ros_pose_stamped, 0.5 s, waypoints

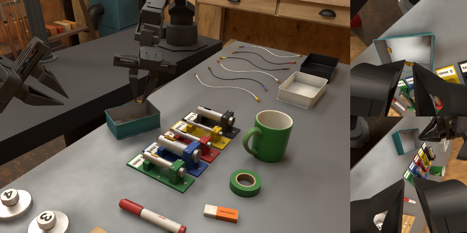R 350 -256 161, 33 63 -70, 24 66 71, 15. L 357 -52 78, 1 -27 -96, 65 73 -20, 15. Camera 885 -531 476, -55 64 -54, 76 65 1
right_pose: {position: {x: 0.3502, y: -0.2557, z: 0.1613}, orientation: {x: 0.178, y: 0.905, z: 0.371, w: 0.110}}
right_gripper: {position: 0.0150}
left_pose: {position: {x: 0.3570, y: -0.0516, z: 0.0785}, orientation: {x: 0.342, y: 0.929, z: -0.126, w: 0.054}}
left_gripper: {position: 0.0148}

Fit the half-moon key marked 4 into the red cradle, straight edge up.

right_pose: {position: {x: 0.3672, y: -0.1633, z: 0.1787}, orientation: {x: 0.071, y: 0.936, z: 0.339, w: 0.066}}
left_pose: {position: {x: 0.3573, y: -0.0544, z: 0.0917}, orientation: {x: -0.010, y: 0.976, z: -0.216, w: -0.024}}
left_gripper: {position: 0.0117}
